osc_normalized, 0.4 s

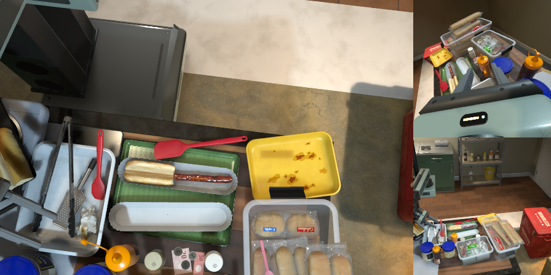R 154 -650 246, 81 -28 -51, -33 -95 0, 50. Camera 476 -612 1070, -3 22 -97, 99 13 0

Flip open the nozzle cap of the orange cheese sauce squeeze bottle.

[-0.023, 0.007, 0.015, -0.003, -0.018, -0.002, 0.10]
